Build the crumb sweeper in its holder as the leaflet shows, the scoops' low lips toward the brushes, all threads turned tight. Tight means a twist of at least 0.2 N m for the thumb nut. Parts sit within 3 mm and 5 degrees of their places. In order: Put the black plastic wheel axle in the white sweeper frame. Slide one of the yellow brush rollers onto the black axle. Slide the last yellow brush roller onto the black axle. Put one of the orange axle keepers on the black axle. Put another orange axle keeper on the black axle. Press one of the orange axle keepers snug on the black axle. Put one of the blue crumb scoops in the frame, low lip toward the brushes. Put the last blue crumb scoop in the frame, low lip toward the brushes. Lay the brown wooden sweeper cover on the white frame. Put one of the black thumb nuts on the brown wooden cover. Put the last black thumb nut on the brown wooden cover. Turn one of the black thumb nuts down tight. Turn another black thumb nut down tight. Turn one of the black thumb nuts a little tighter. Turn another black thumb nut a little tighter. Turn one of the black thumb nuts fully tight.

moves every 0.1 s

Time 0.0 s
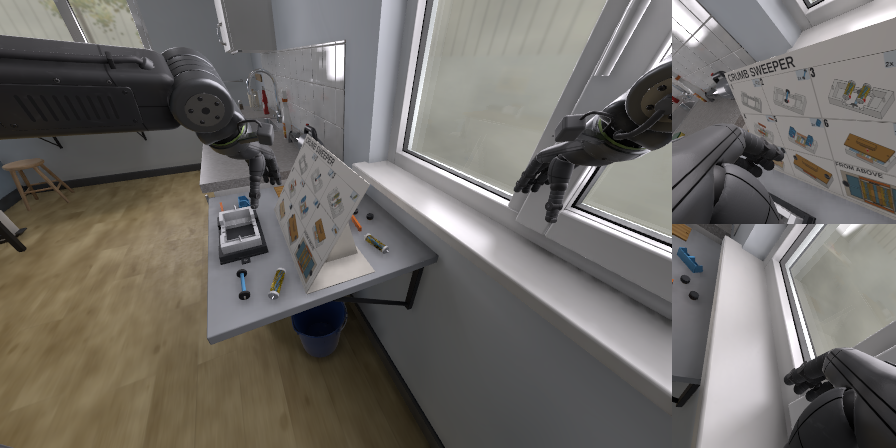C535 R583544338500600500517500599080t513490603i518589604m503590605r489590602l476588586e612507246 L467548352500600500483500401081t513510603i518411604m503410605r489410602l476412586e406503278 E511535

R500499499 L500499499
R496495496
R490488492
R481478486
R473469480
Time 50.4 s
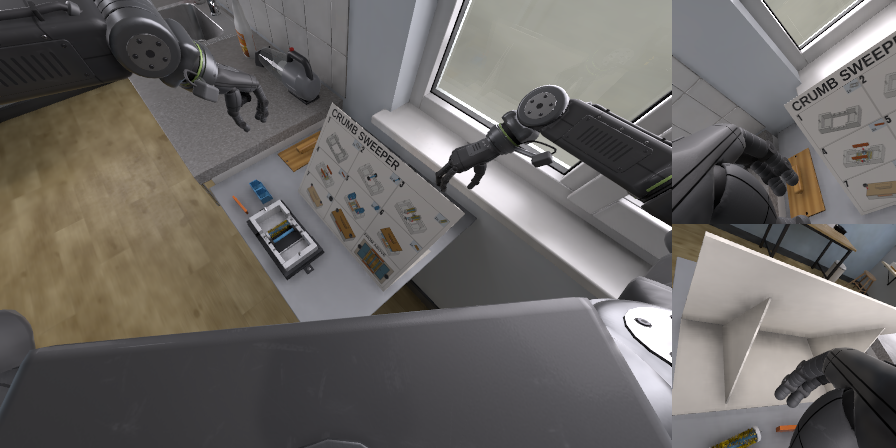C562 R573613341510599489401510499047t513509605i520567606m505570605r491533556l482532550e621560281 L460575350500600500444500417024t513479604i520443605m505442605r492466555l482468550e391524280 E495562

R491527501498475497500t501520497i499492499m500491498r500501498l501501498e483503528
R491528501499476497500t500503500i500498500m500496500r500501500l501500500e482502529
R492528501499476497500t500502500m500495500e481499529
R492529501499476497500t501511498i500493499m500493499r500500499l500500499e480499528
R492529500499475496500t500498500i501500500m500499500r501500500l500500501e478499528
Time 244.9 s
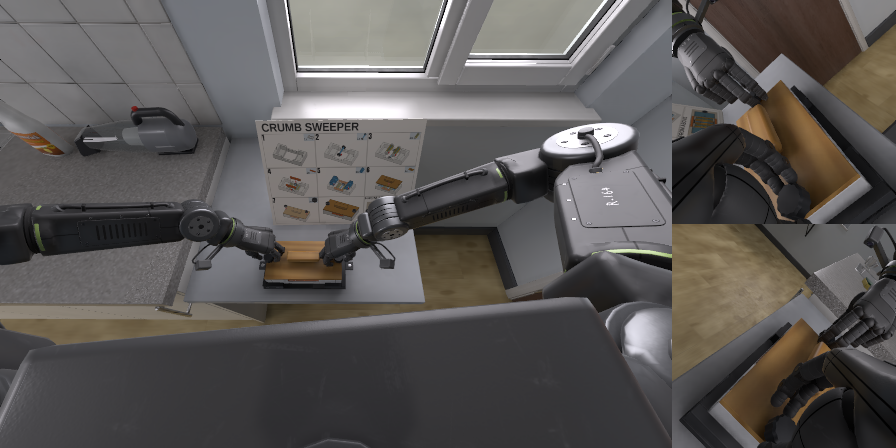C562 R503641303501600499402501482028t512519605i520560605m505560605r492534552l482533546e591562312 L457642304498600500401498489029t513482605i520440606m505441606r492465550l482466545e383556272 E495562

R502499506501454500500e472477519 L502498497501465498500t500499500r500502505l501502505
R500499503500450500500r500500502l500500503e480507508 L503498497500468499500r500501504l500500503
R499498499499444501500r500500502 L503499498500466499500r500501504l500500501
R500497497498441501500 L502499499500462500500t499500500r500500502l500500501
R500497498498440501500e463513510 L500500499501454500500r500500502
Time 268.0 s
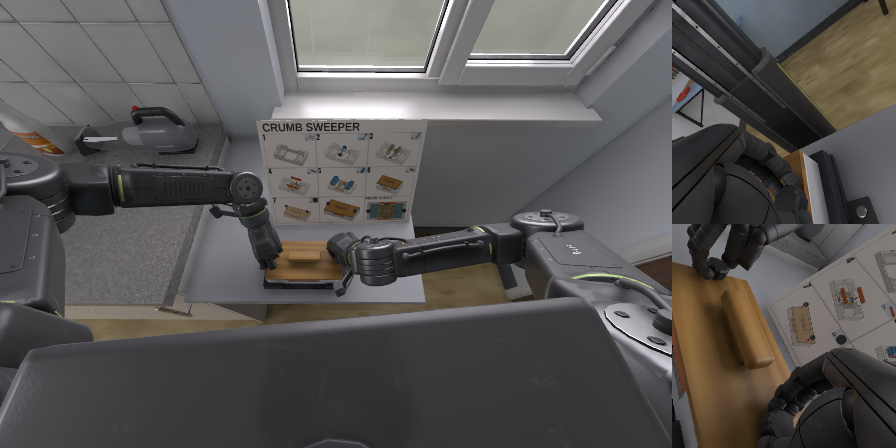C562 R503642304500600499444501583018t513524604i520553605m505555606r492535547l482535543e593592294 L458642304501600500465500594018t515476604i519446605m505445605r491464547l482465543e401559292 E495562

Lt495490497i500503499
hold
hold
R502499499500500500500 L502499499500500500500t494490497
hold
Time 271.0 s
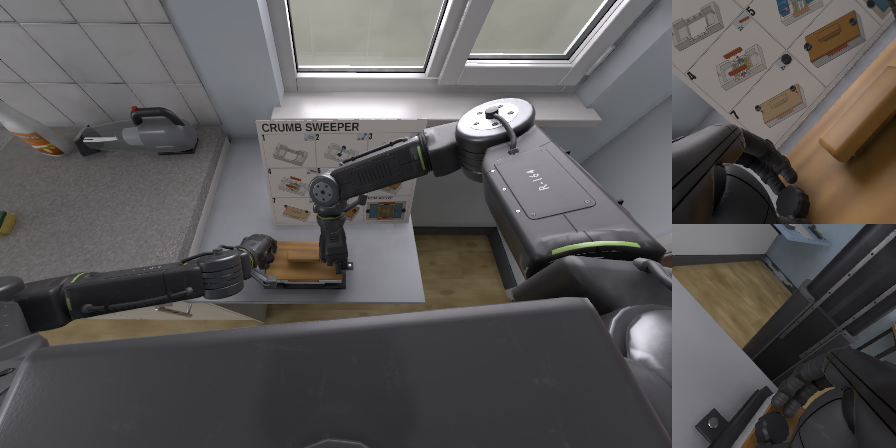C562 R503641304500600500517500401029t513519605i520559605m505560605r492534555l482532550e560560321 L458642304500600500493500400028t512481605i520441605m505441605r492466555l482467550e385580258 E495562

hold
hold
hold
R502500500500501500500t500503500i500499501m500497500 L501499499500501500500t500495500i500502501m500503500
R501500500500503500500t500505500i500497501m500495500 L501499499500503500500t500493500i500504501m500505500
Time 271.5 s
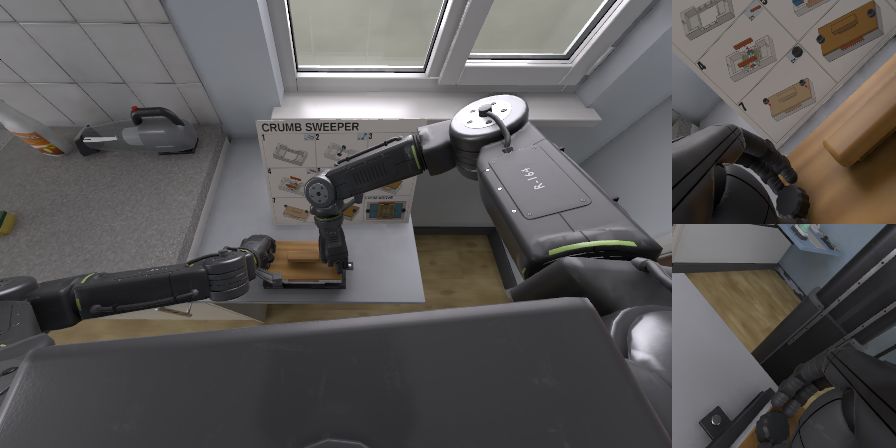C562 R503642304500600501522501402028t512519605i520559605m505560605r492534555l482532550e558560321 L458642304500600500499500400027t512481605i520441605m505441605r492466555l482467550e386582258 E495562

R501500499500506500500t500505500i500496500m500495500 L501499499500506500500i500505500m500505500
R501500499500512500500t501500500i500494500m500495500 L501500499500511500500t500499500i500507500m501506500
R502500499500527500500t500499500i500494500m500495500e522501497 L501501499500524500500i500507499m501501499e489480497
R502501499500544500500m500495500 L501501498500538500500t500494498i499503499m500502499
R502501499500557500500t501503499i500499499m500499499e545498492 L501501498500545500500t501488497i499503498m500503498r500500499l500500499
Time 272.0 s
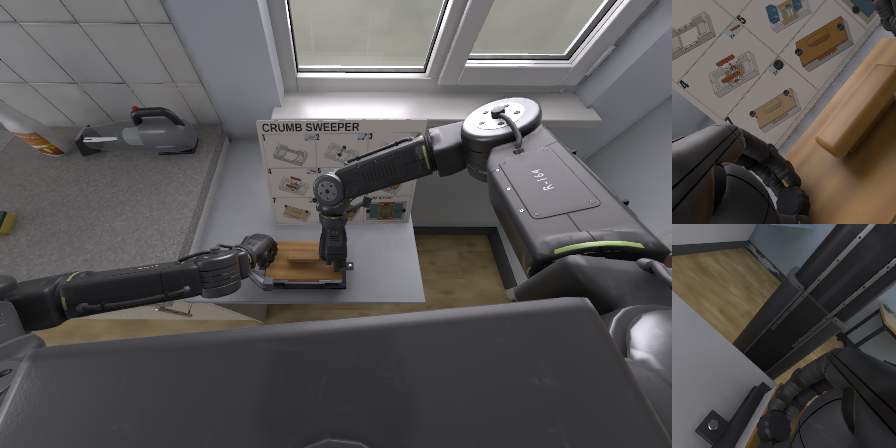C562 R504642304501600501495501400021t512520605i520553606m505554606r492534555l482532550e564561321 L458642304499600500475500403020t512478605i521446606m505445605r492466555l482467550e384577257 E495562

R502500499500563501500t501508498i500497498m500497498r500500499 L501500498500546499500t501484496i498505498m500506498r500500497l501500498
R501500500500564501500t501512497i499496498m499495497r500500497l500500498e544489490 L501500499500543499500t502485496i499506498m500507498
R501499500500562501500t501513497i499495498m499493497l501500498 L501499499500539499500l501500498
R501499500500555501500i499495499e528483493 L501499499500537499500i499507498r500500498l501500498
R502499500500547501500t501510498r500500498l501501498e523489493 L501499499500535499500r500500498
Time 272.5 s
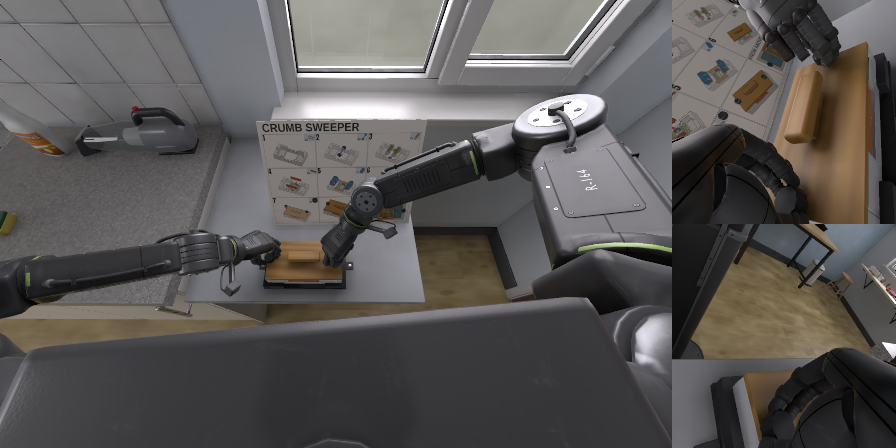C562 R504643304502600501421502439018t512523604i520553605m505555605r492534553l483532548e580556318 L458642303500600500424500435019t512476605i520446605m505445605r492466552l483467547e380566259 E495562

R501499500500539501500i499494499r500500498e523503490 L502500499500535500500
R501498499500533502500i499493498m500491497r500500498l500500498e526517485 L501500500500536500500r500500498l500500498
R501499499500529502500 L501500500500539501500e511479532
R502499499500527501500m500492497r500500498l500500498 L501500500500542501500
R502499499500526500500 L501499500500547500500i499506499r500499498l500499499
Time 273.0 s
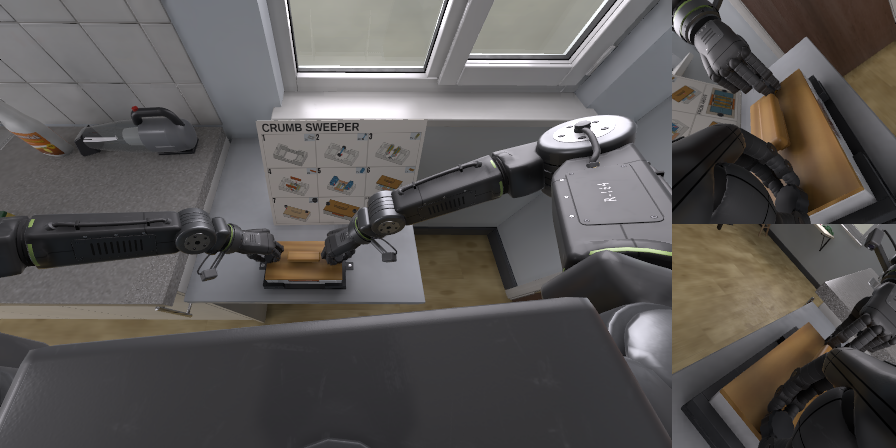C562 R503642304501600499402500482018t512523604i520552605m505555605r492534550l482533545e590562312 L458642304499600500402499482018t513476605i520446605m505445605r492467550l483467545e382557270 E495562

R501499500501528500500 L502499499500551499500
R501499500501532500500r500501498l500501499 L502499499499555499500
R502499500501537500500 L503499498499556499500e525510532
R502499500501545500500 L503499498499557500500t498486496r499499499l500499499
R502499500501553500500 L502500498499557500500e533505537
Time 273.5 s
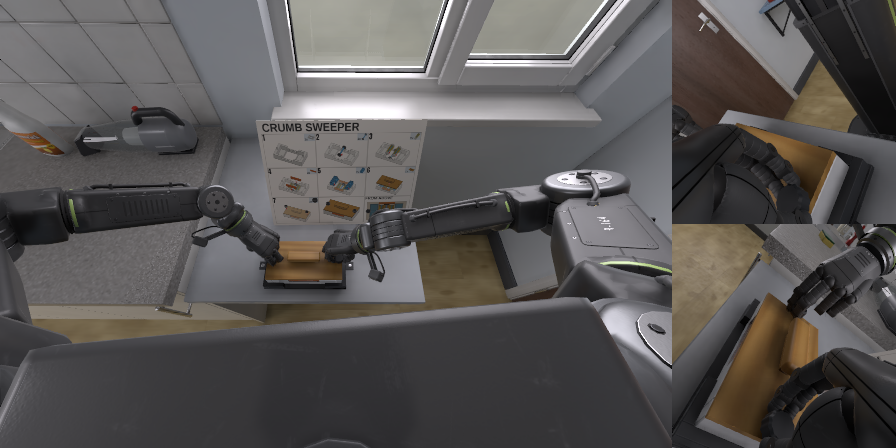C562 R503642304501600499404502528018t512523604i520552605m505555605r492535548l482534544e597577302 L458642304500600500416500554018t515476605i520445606m505446605r492466548l482466544e390559281 E495562

R503499500501560500500e490547474 L502499498500557500500e536500538
R503499500502561501500 L502499498500554501500
R503499500502545501500r499501499l500501499e481531488 L502499499500539501500
R503499499502526501500 L502499498499522501500
hold
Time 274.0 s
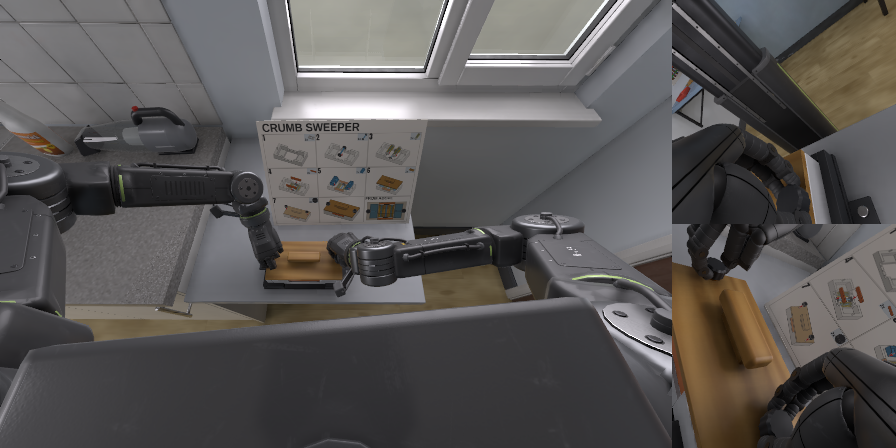C562 R503642304499600499444500583018t513523604i520553605m505555605r491535547l482535543e593592294 L458642304501600500465500594018t514476605i520445606m505446605r491465547l482465543e401559292 E495562

hold
L502500498500501501500
R503499499500500499500t498510497r500501500
Lt497486496m500505498r500499499
hold
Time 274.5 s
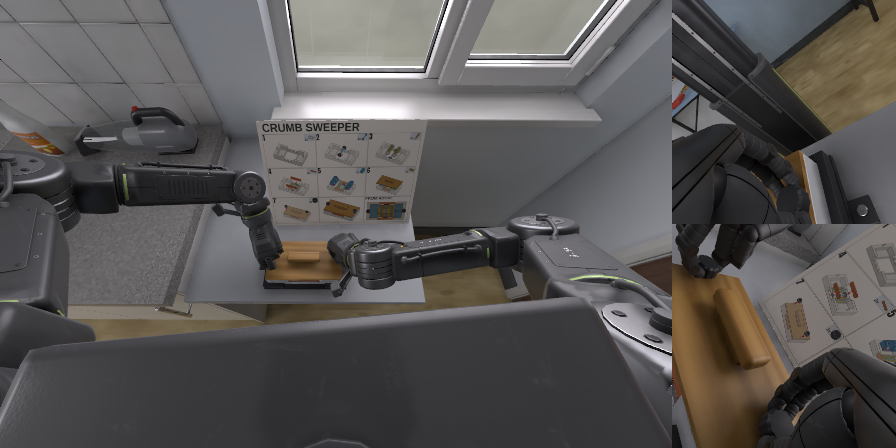C562 R503642304500600499447500584018t513524604i520553605m505555605r491536547l482535543e592593294 L458642304501600500467501595018t514476605i520446606m505446605r491465547l482465543e402559292 E495562

hold
R502499499500500500500
hold
hold
hold
R502499499
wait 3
R502499499500499500500t499507498i499496499m500494498 L502499498500499500500t498490498i499504499m500504499
R503498499500497500500t500502500i500499500m500498500 L502499498500497500500t499497500i500501500m500501500
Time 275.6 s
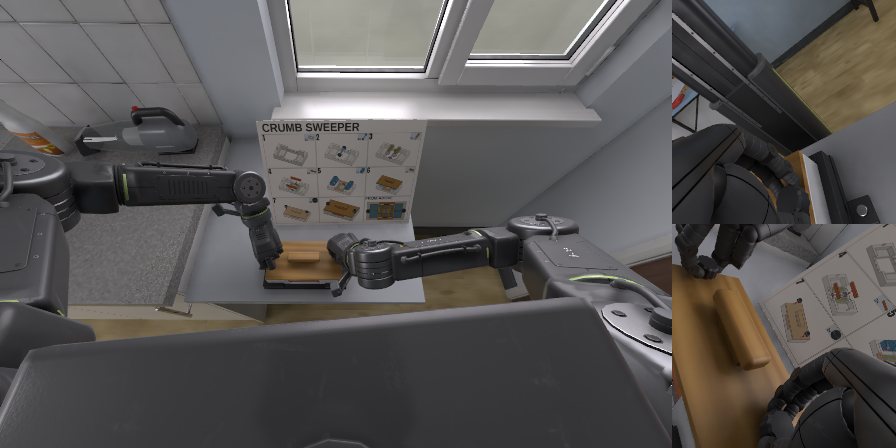C562 R503642304499600499447500585018t513523604i520553605m505555605r491536547l482535543e592593294 L458642304501600500467501594019t513477605i520446606m505446605r491464547l482465543e401559292 E495562

R503498499500490499500t500499500i500501500m500501500 L502498498500491501500t500501500i500499500m500499500
R503498499500482499500t500499500i500501500m500501500 L502498499500482501500t500501500i500498500m500498500
R502498499500470500500t499498500i500501500m500502500 L502499499500466501500t500501500i500498500m500498500e480499482
R501498499500461500500t500497500i500501500m500502500 L501499499500451500500t500501499i500497500m500497500
R501499498500454500500t500497500i500502500m500503500e513461519 L500499498501441500500t500503499i500495500m500496500r500500501l500500501
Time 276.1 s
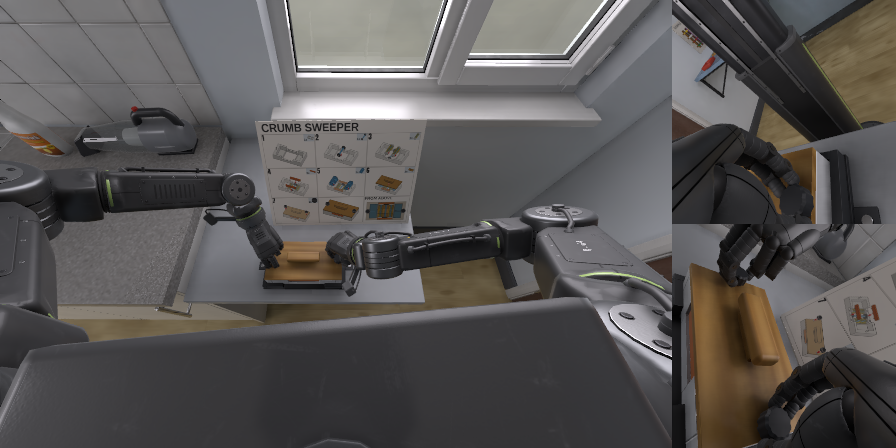C562 R503642304500600499425501566024t513521605i521557606m506558606r491536547l482535543e595587296 L458642304500600500438500579024t513480605i520443606m505443606r491464547l482465543e395559287 E495562

R500499498500452500500t500498500i499502499m500502499 L499499498500437500500i500497500r500501503
R500499499500452501500 L499499498500436499500l500501504e469492462
R501498500500454501500 L500499498500437499500t499500500r500501506l500501503
R501498500500454501500i500501500r500499501l500499501 L501499499501443499500t500499500r500500504e480495470
R501498501500454500500r500500503e468443539 L501498499501451499500r500500502l501501503
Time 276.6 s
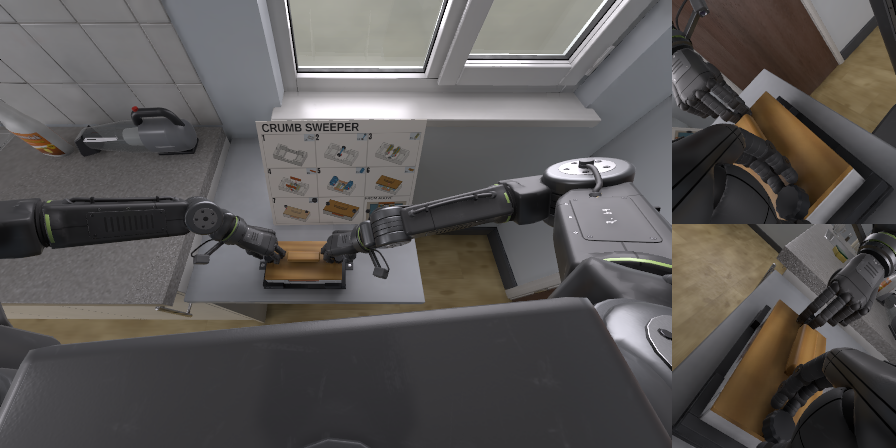C562 R503642303501600500400501505027t513519605i520559605m506560605r491536547l482535543e595569307 L457642304498600500400498503030t513482605i520440606m505440606r492466552l481466547e384557273 E495562

R501499503500453500500r500498505l500498504e469457531 L502498498501460498500t500499500r500500502
R501499504500453500500r500499503l500500503 L502498498501466498500
R500498502500451500500r500500502l501499502 L502499498500468499500l500500502
R499498499499450501500r500500502l501500501 L502499498500466499500r500500501
R499498498499450501500l500500501 L501499499500460500500
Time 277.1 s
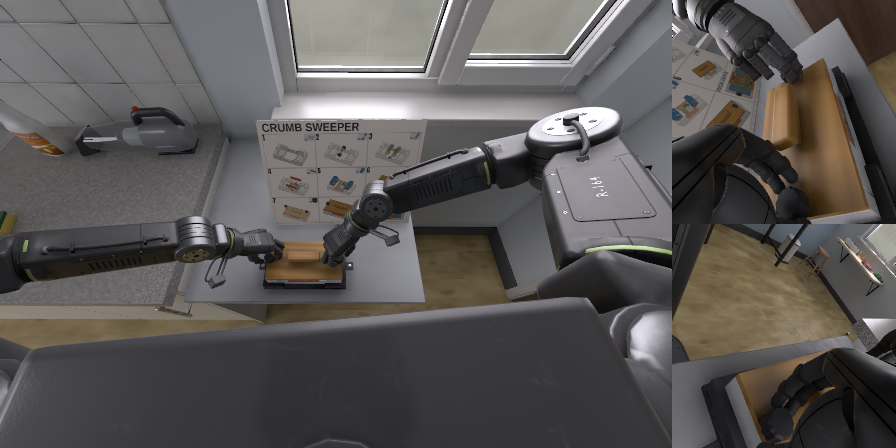C562 R504642304502600501419502441028t513519605i520559605m506560605r491535552l482533546e584560316 L458642303500600499412499453029t513481605i520440606m505440606r492466554l482467550e380562263 E495562

R500498498498450501500r500499503l500500501 L500499499501453500500r500501501
R500498498499450500500l500500501 L500499500501445500500
R500499499499453500500l500500501e464504510 L500499501502442500500
R500499499500466500500r500500501l500500501 L500498501502456500500
Rl500500501 L501498500502475500500
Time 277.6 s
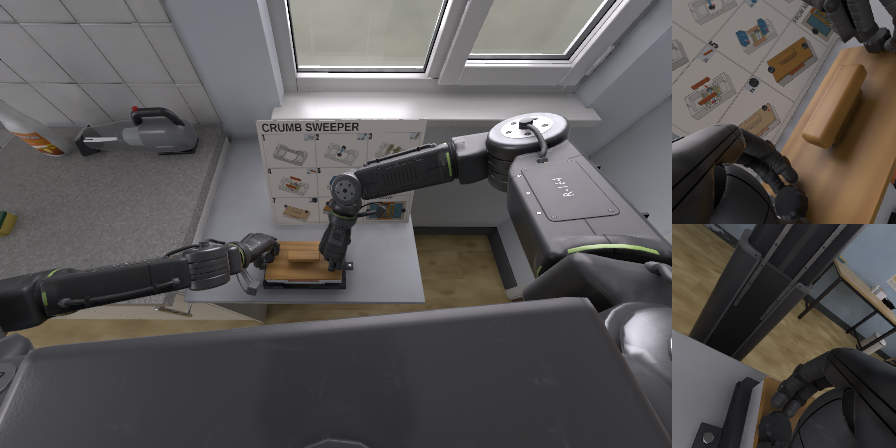C562 R504642304500600500472500404028t513519605i520559605m506560605r492534555l482533548e572564319 L458642303500600499463499407029t513481605i520440606m505440606r492466555l482467550e382575256 E495562

Rl501500501
hold
Rl501500501
hold
Lt500495500i499508500m500506500
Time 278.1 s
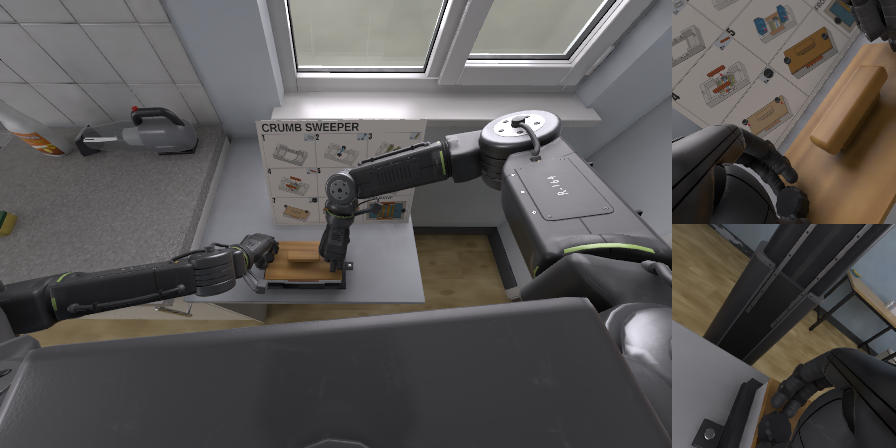C562 R504642304500600500478500402028t513519605i520559605m506560605r492534555l482533549e570564319 L458642303500600500471500404028t513481605i520440606m505440606r492466555l482467550e383576256 E495562

L500500500500501500500
L500500500500503500500t500495500i500508499m500506500
L500500499500504500500t500499500i500503499m500501499
L500501499500507500500t501489497i499507498m500505498r500500499l500500499
L500502498500512500500t502479493i498511496m500509496r500500497l501500498
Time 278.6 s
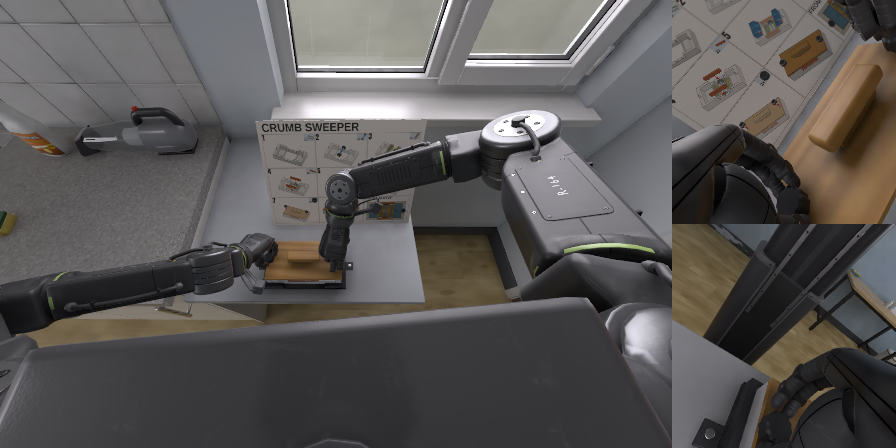C562 R503642304500600500478500402028t513519605i520559605m506560605r492534555l482533549e570564319 L458642304500600500466500406020t513478605i520446606m505445605r492466555l482467550e382576256 E495562

L500502499500518500500t502473489i498515494m500513494e495487502
L500502499500525500500l501500498
L500501499500530501500i497515495r500500498l501500498
L500501499500533500500r500500498
L500501499500534500500m499513495r500500498l500500498
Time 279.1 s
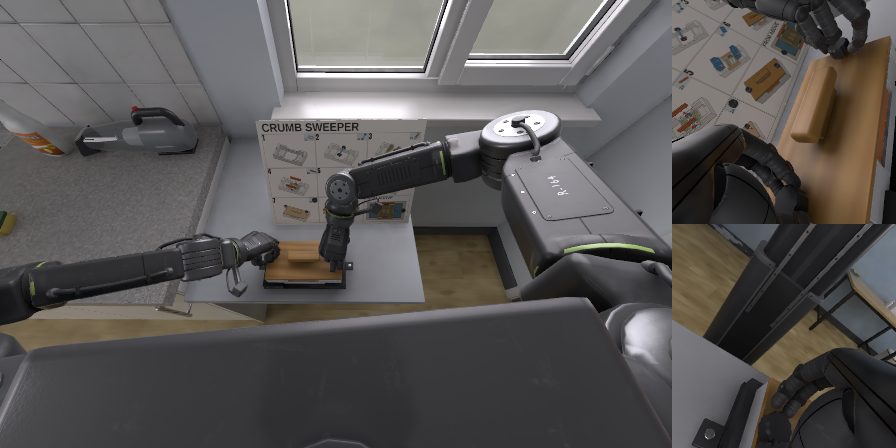C562 R503642304500600500478501402028t513519605i520559605m506560605r492534555l482533549e570564319 L458642304500600500433500425017t513476604i520447606m505445605r492467552l483467547e380569257 E495562

L500501499500534500500
L501501499500535500500r500500498l500500498
L501501499500535500500e505472530
L500501500500534500500e508473532
L500501500500534500500m500512495r500499498l500499498e510479530
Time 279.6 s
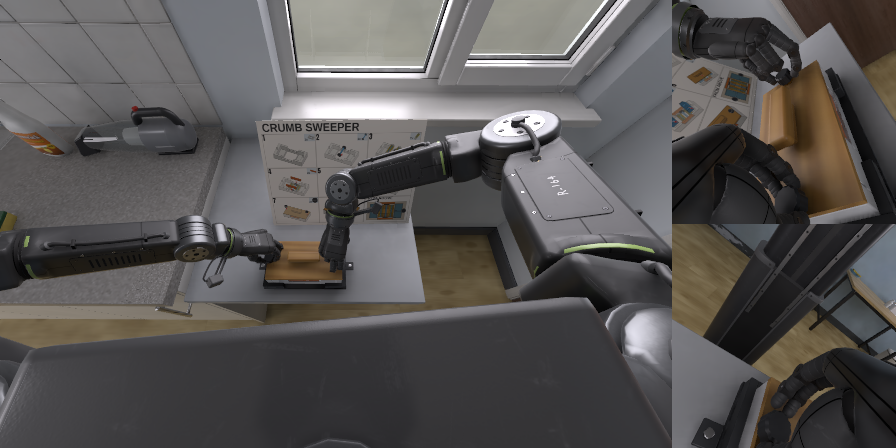C562 R504642304501600500478501402028t513519605i520559605m506560605r492534555l482533549e570564319 L458642303500600500406500466017t514476604i520447606m504446605r492467549l482467545e381560265 E495562

L500501500500534501500
L500501500500534500500
L501501500500535500500
L501500499500535500500
L501500499500535500500t498475491m501511496r500499499l500499500
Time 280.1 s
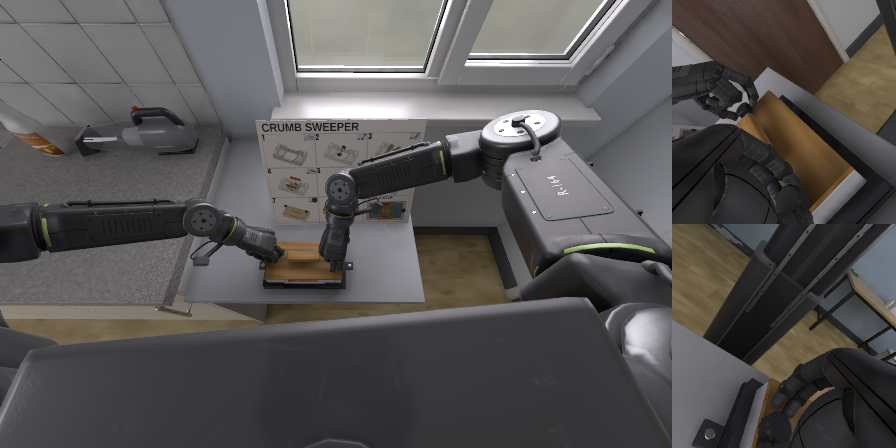C562 R503642304500600500478501402028t513519605i520559605m506560605r492534555l482533549e570563319 L457642304500600501401500513016t517476604i520447606m504447604r492466548l482466543e384557273 E495562

L501501499499535500500
L501501499499535500500t496475490i498516494m501510496
L501501498499536500500e518505523
L501501498500536500500t494475490r499499500
L501500499500536500500
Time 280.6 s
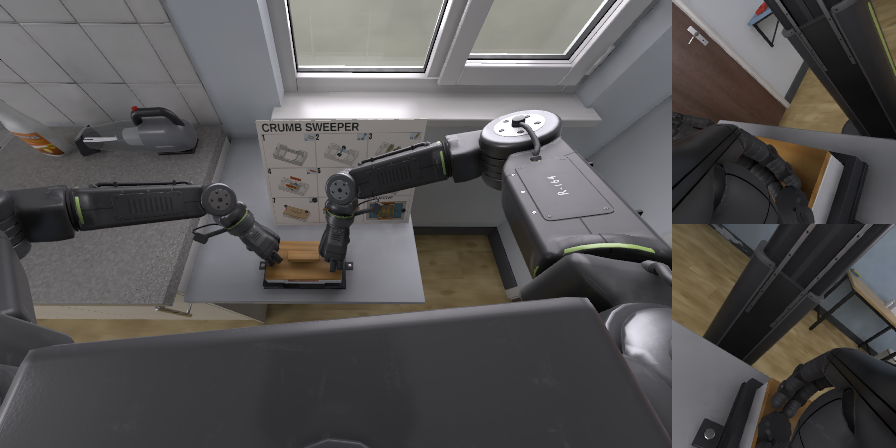C562 R504642304500600500478501402028t513519605i520559605m506560605r492534555l482533549e570563319 L458642303501600500419500558015t517475604i520448605m504447605r492465547l482465543e390560281 E495562

L502500500500535500500t493476490i498513495
L502500499500535501500e523501524
L502500499500535501500e524496525
L502500499500536501500t490476490
R501500499 L502500499500530500500
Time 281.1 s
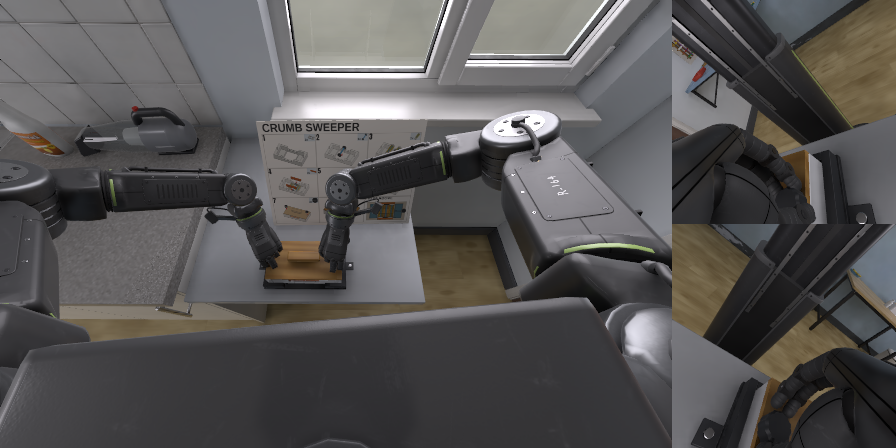C562 R504642304501600500478501402028t513519605i520559605m506560605r492534555l482533549e570564319 L457643303501600500455500589013t519474604i520450605m504447605r491464547l482465543e398559289 E495562

L503500499500520500500
Lt487477490i498511496m501510496
hold
hold
hold
L503499499500500501500t495489497i499505499m501506498
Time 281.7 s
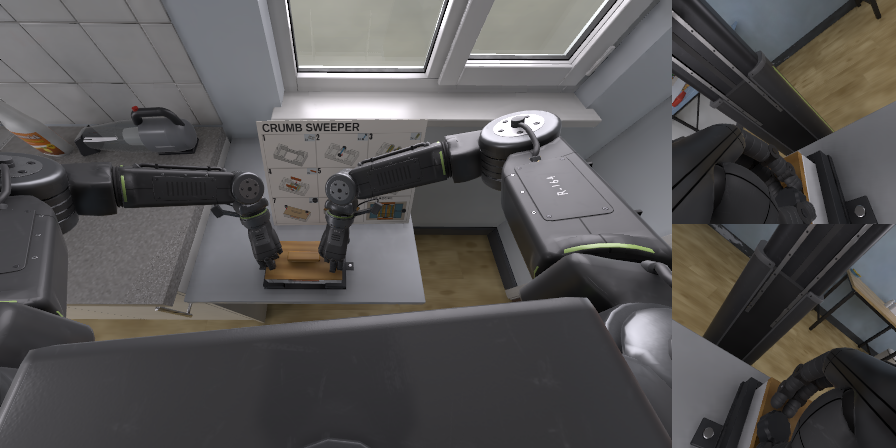C562 R504642304501600500478501402028t513519605i520559605m506560605r492534555l482533549e570564319 L457643303501600500466500594012t520473604i521450605m504447605r491464547l482465543e401560292 E495562

L503498499500498501500t500499500i499500500m500501500
L503497499500492501500t500501500i500499500m500499500e497497498
L502497499500482500500t498502500i500499500m500498500
L502498499500465500500t497502500i500499500m500497500
L502498499500448500500t497502500i500498500m500497500e470498471
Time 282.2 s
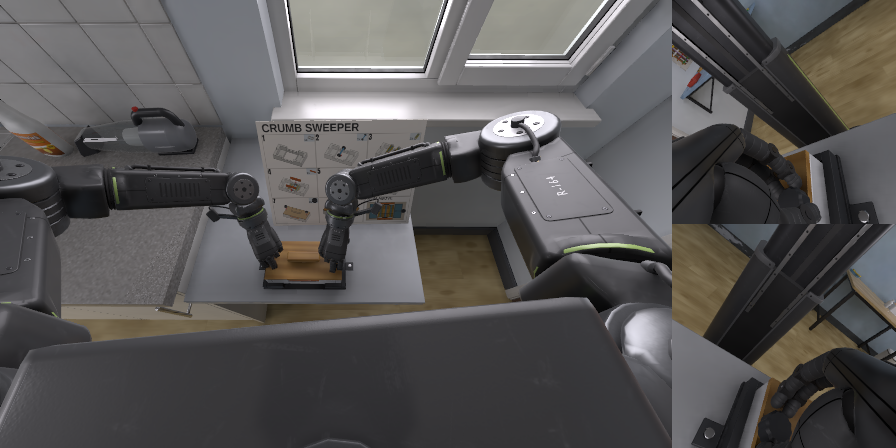C562 R503642304500600500478500402028t513519605i520559605m506560605r492534555l482533549e570564319 L458642303500600500449500586018t522476604i521447606m504445605r491464547l482465543e398559289 E495562

L501499499500436500500t494505500i499493499m500496500r500500501l500500501
L500499498500432500500t492505500r500502505l501502503e466493461
L500499498500432500500t491505500i499495500m501497500r500501504l500502504
L500498498500434499500t495501500l500501502e475492465
L501498499501442499500r500500502l500500501e481497470
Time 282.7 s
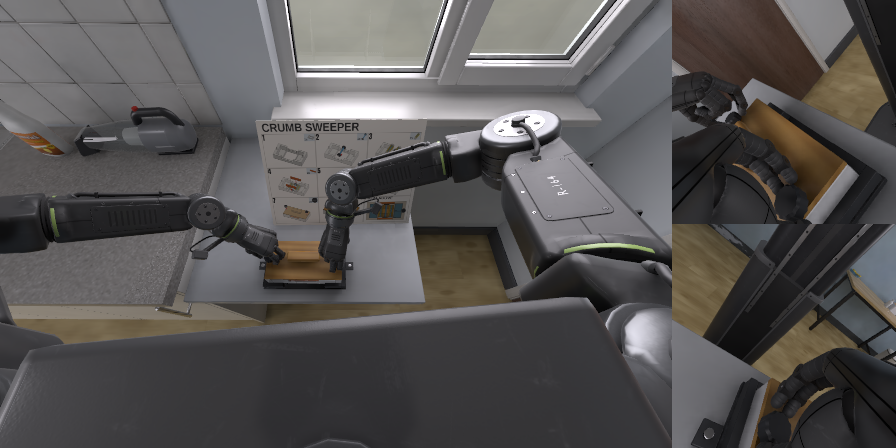C562 R503642304500600500478500402028t513519605i520559605m506560605r492534555l482533549e570563319 L457642304498600500401498512030t512483604i520440605m505441605r491466551l482467547e385556275 E495562

L503498498501451498500l501500501
L504498498501459498500
L503498498501465498500r500500502l500500501
L502498499501476499500l500500501
Lr500500502l500500501
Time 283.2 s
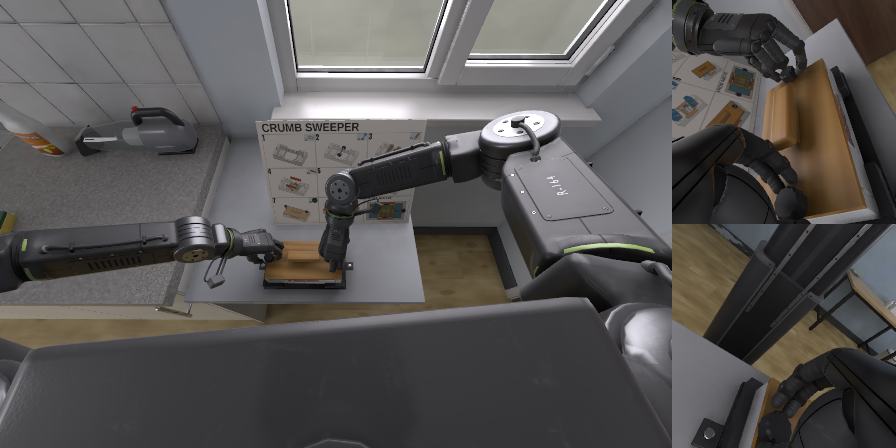C562 R503642304500600500478500402028t513519605i520559605m506560605r492534555l482533549e570564319 L458642303500600500411500455029t512482604i520440605m505440605r491466554l482467548e380561263 E495562

Ll500500501
Lr500500501l500500501
L501500499
Ll501500501
Lt500496500i500505500m500505500
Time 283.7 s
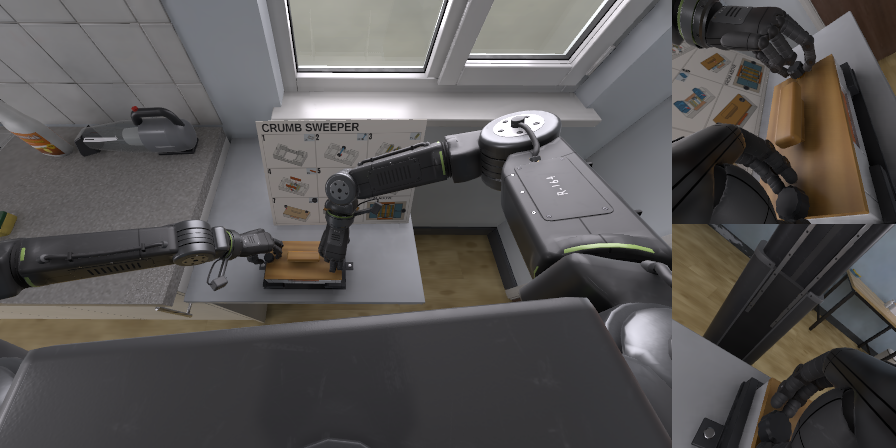C562 R503642304500600500478500402028t513519605i520559605m506560605r492534555l482533549e570564319 L458642304500600500413500451029t512481604i520440605m505440605r491466555l482467549e380562262 E495562

L501499499500501500500
L501500499500503500500i500505500
L501500500500504500500t500497501i500505500m500499500
L500501500500508500500t500502501m500499500
L500501499500512500500t501492498i499504498m500505498
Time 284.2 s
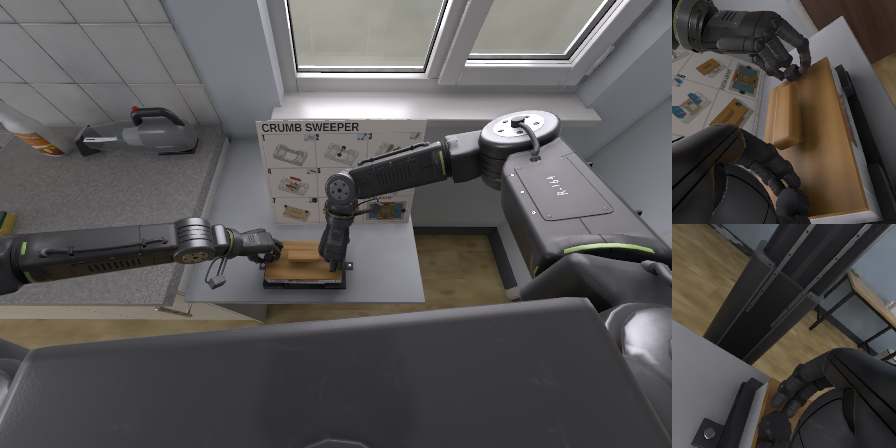C562 R503642304500600500478501402028t513519605i520559605m506560605r492534555l482533549e570564319 L458642304500600500410500457022t512479605i521446606m505442605r491466555l482467550e380561263 E495562

L500502499500518500500t502483495i498508497m500510497r500500497l500500498
L500502499500524500500t501489497i499505498m500507498e508489520
L500501500500530500500t501488497i499507498m500507498
L500500500500533500500t500486496i499508498m500508498r500500498l501500498
L501500500500535500500t499484494i498509497m500509496r500500498
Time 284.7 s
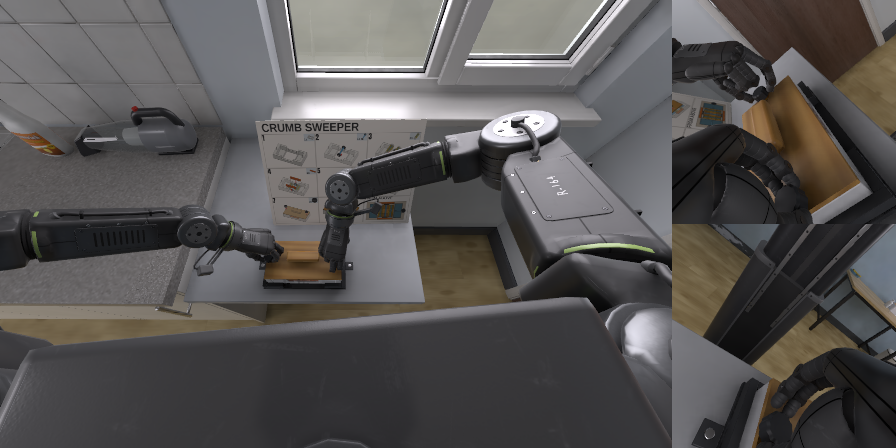C562 R503642304500600500478501402028t513519605i520559605m506560605r492534555l482533549e570564319 L457643304500600500400500492017t516476604i520447605m505445605r491466552l482467547e383556271 E495562

L501500499500535500500t498482493i498510496m500510496r500500498l501499498
L501499499500535500500t496480492i498512496m500510496r500500498l500500498
L501499499500535500500t495479492r500500498
L501499499500536500500t493480492r500499498l500500498
L501499499500536500500t491480492r500499498e518504523
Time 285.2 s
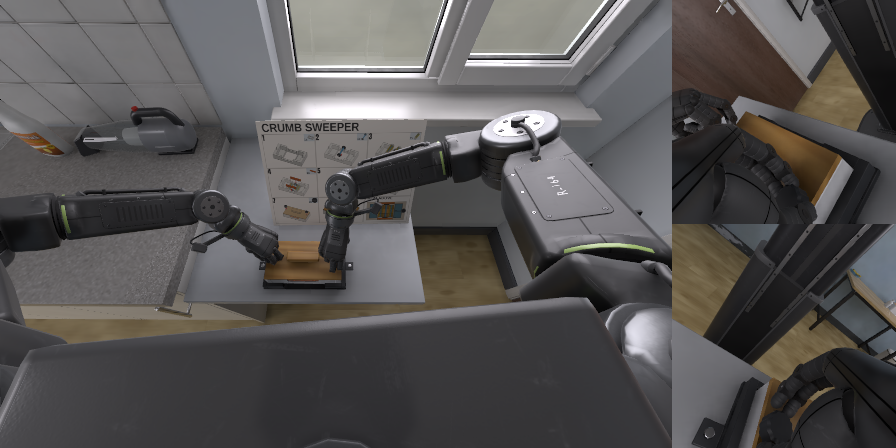C562 R503642304500600500478500402028t513519605i520559605m506560605r492534555l482533549e570563319 L457643304500600500409500541014t521474603i519447605m505448604r492466549l482467544e387559277 E495562

L501499498500532500500
L501499499500524500500t487480492i499513495r500499498l500499499
L501499499500518500500
L501499500500514501500t485480492i499511496
L502499501500513501500t486482492i499507498m500511495l500499500
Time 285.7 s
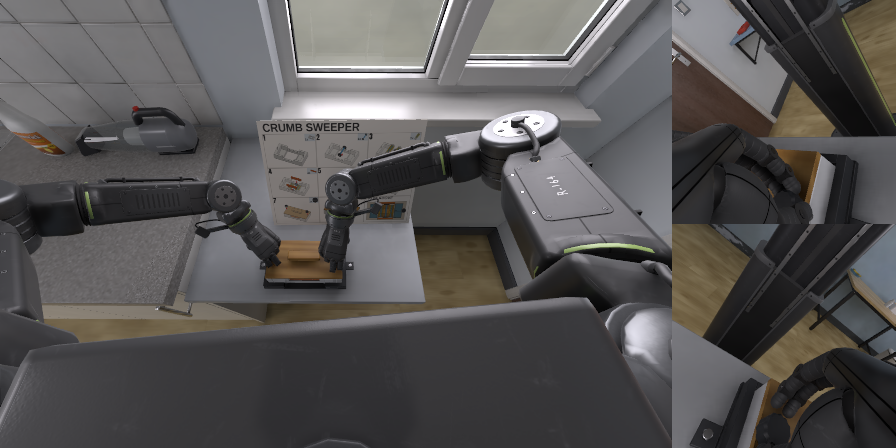C562 R504642304501600501478501402029t513518605i520559605m506560605r492534555l482533549e570564320 L457643303501600500426501567010t518472603i519452603m505447605r492464547l482466543e392560283 E495562

L503499502500512501500
Rt499502500 L504499502500516500500
L504499502501523500500e515499516
L504500502501525500500e517497518
Rt500503499 L504500502501522500500t487481492i500506498m499513495r500499500e518497518
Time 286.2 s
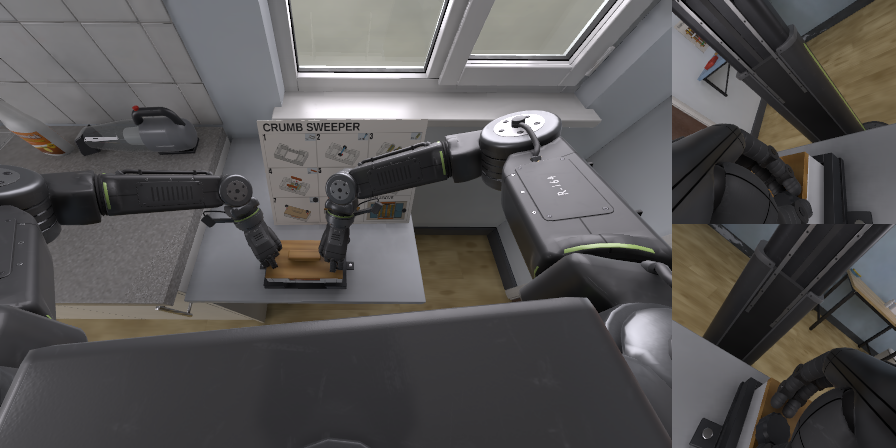C562 R504642304501600500478501402029t513518605i520559605m506560605r492534555l482533549e571564319 L457643303501600499446501584008t519470602i519453604m505447604r492464547l482465543e397560288 E495562

L505499502501517500500i499507498m499514494e514495514
L505499502501514501500
L505499502501512501500t496481492i498508497m501513495
Rt499502500 L505499502501512501500
L505499502500510500500
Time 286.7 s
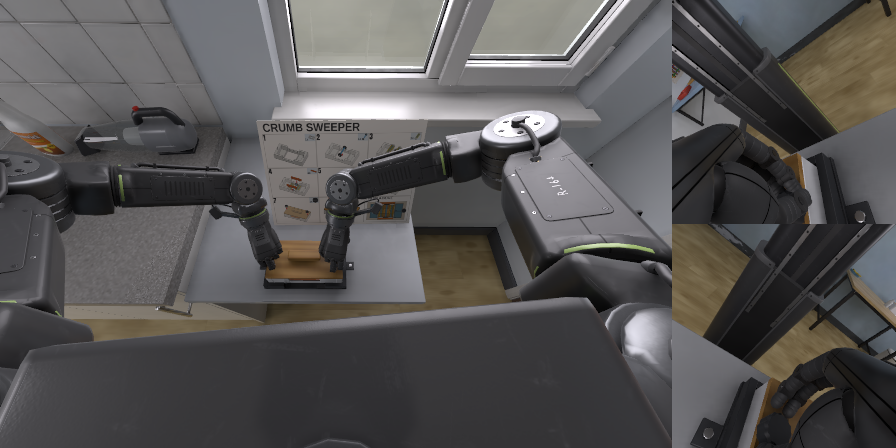C562 R504642304500600500478501402029t512518604i520559605m506560605r492534555l482533549e571564319 L457643303500600499464501593000t523464601i519454604m506448604r492464547l482465543e401559292 E495562

Rt499503500
hold
hold
Lt493487494i498510497m498514495
Rt500503499
L502499500500500500500
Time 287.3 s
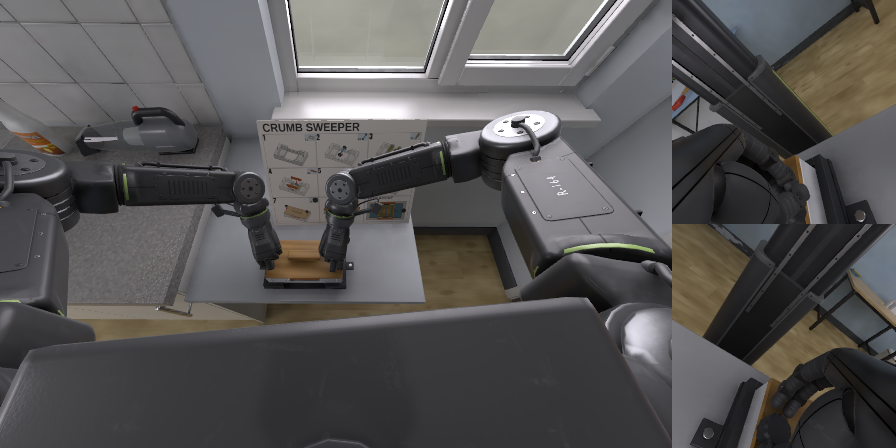C562 R504642304501600501478501402029t512518605i520559605m506560605r492534555l482533549e571564319 L457643303501600498468502595000t524461600i519455604m505449605r492464547l482465543e402559293 E495562

Rt501504499 Lt493487494i498511495
Lm500514493
Rt501504500 Li498511495
Lt495488495
Lt495495498i499506498m501509496r500501501l500501501
L502500502t492511503i501493501m502496499r500502503l501501503
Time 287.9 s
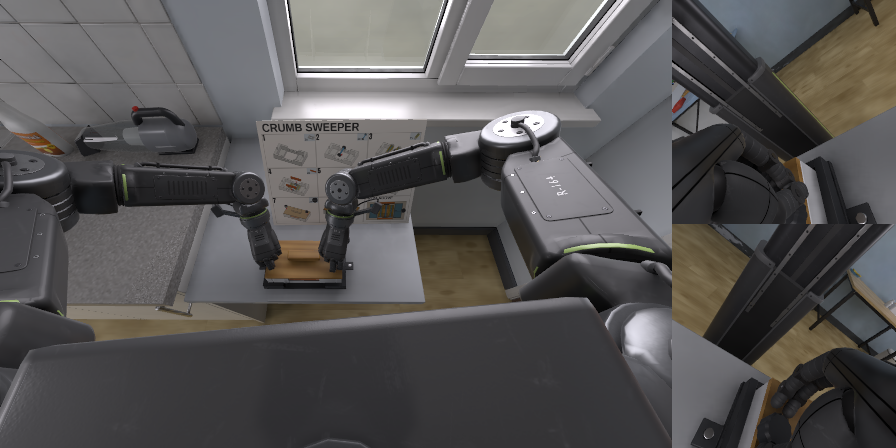C562 R503642304500600500478501402028t512519605i520559605m506560605r492534555l482533549e570564319 L457642303501600498468502595000t524459600i518455604m503451605r492464547l482465543e401559293 E495562

Lt490525504i501482501m501486500r500501505l500501504
Lt490529505i501480501m501483500r500502507l500501503
Lt487533505i501485500r500501505l501502503
Rt501504499 Lt485536504m501494500r500501503l501501503
Lt484528499r500500501
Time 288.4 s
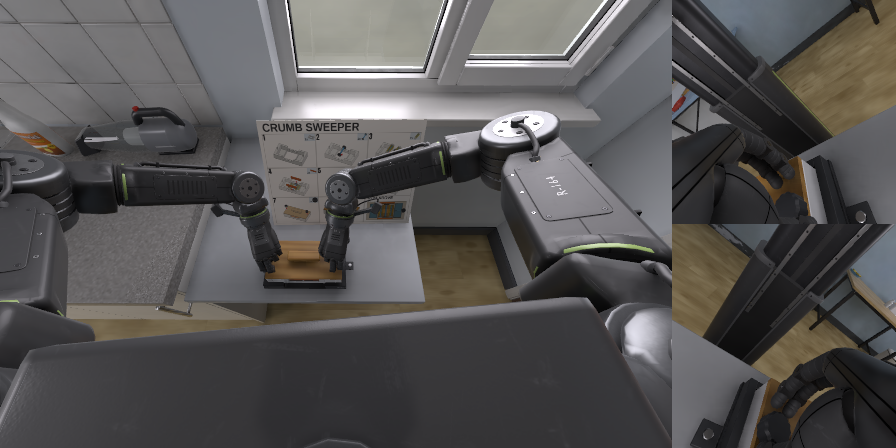C562 R503642304501600500478500402027t513520605i520559605m506560605r492534555l482533549e570564319 L457642303501600498468502595041t514488605i520435605m505434605r492466555l482467548e401559293 E495562

Lt497504500r500500501
Rt501500500 Lt503493500l500500501
Rt500498500 Lt505489501
Rt500498500
Rt499498500 Lt501497500
